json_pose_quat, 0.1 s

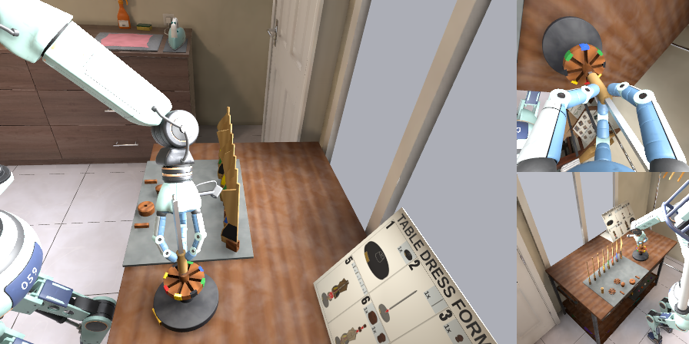R 451 -82 176, 6 -51 -86, 9 -85 52, 17, tips 0 -15 146, 14 8 147, -16 9 147. Base. Camera 554 -508 717, 8 79 -61, 100 -4 7
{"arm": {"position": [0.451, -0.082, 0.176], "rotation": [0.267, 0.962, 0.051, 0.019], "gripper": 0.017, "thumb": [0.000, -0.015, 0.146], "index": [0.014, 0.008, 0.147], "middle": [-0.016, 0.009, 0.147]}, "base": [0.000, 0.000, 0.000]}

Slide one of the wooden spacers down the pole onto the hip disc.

{"arm": {"position": [0.451, -0.083, 0.163], "rotation": [0.266, 0.962, 0.052, 0.019], "gripper": 0.002, "thumb": [0.000, -0.012, 0.145], "index": [0.009, 0.006, 0.145], "middle": [-0.010, 0.006, 0.144]}}
